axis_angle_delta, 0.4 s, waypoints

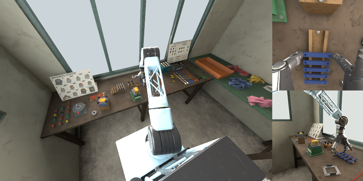R 819 -290 29, 0 0 -100, 100 -5 0, 93, tips 0 -60 176, 30 124 158, 0 56 178, -30 124 158. Camera 11 171 925, 59 -27 -76, -42 -91 0

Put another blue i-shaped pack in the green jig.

position: -0.1 0.3 1.7; gripper: 7.6; thumb: 0.0 1.2 -0.1; index: 0.0 -1.2 1.0; middle: 0.0 -1.7 -0.1; ring: 0.0 -1.3 1.0
